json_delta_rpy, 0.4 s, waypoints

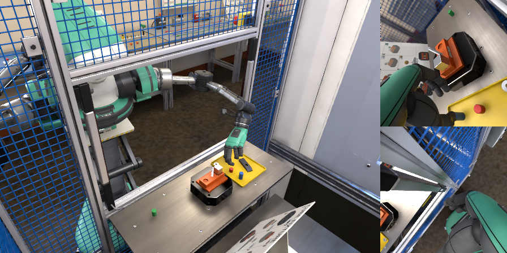R 281 -106 378, 19 79 -58, 35 -60 -72, 96, tips 15 -12 123, 21 106 124, 4 106 125, -13 107 122, -28 104 102. L 530 380 95, 24 5 -97, -28 96 -2, 34, tips 15 -22 124, 24 -71 125, 7 -71 125, -10 -40 66, -21 -39 59. Base. Camera 1100 -258 821, -67 48 -56, 57 82 2

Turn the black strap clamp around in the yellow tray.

{"left": {"position": {"x": -9.6, "y": 84.7, "z": -45.0}, "rotation": {"roll": -1.2, "pitch": 8.5, "yaw": -27.8}, "thumb": {"thumb_x": 0.5, "thumb_y": -0.4, "thumb_z": 0.1}, "index": {"index_x": 0.2, "index_y": -0.9, "index_z": 0.2}, "ring": {"ring_x": -0.1, "ring_y": 0.1, "ring_z": 0.0}, "little": {"little_x": 0.7, "little_y": -0.1, "little_z": -0.7}}, "base": {"forward": 0.0, "left": 0.1, "turn_left": 0.0}}
